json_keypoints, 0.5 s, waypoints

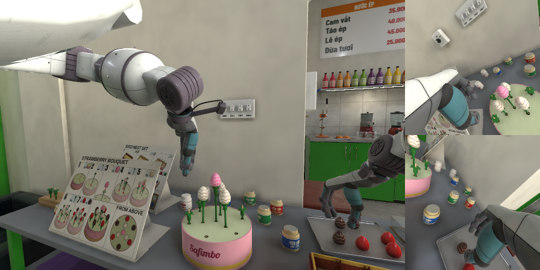R 743 -472 93, 2 0 -100, 79 62 1, 44, tips 21 25 153, 33 90 154, 9 90 155. L 555 -29 267, 1 11 -99, -91 -40 -6, 31, tips 22 -33 153, 33 -84 155, 9 -84 154. Base. Camera 34 -296 417, 92 37 -9, 37 -93 -2
{"right": {"points": [740.8, -471.9, 213.0, 717.4, -491.5, 92.6, 767.9, -451.8, 93.4], "thumb": [21.5, 25.4, 153.1], "index": [33.5, 89.9, 154.4], "middle": [9.0, 90.2, 154.6]}, "left": {"points": [553.4, -41.4, 386.6, 531.9, -38.9, 265.9, 578.5, -18.3, 268.8], "thumb": [21.8, -32.6, 153.0], "index": [33.3, -83.8, 154.6], "middle": [8.7, -84.2, 154.4]}, "base": [0.0, 0.0, 0.000]}

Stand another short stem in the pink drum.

{"right": {"points": [740.8, -471.2, 212.5, 717.4, -490.9, 92.1, 767.8, -451.3, 92.9], "thumb": [21.4, 25.6, 153.1]}, "left": {"points": [563.4, 83.4, 461.9, 541.4, 81.4, 341.1, 586.6, 105.5, 343.4], "thumb": [21.8, -32.1, 153.3], "index": [33.3, -84.3, 154.7], "middle": [8.7, -84.6, 154.4]}, "base": [-0.1, 0.1, 0.000]}
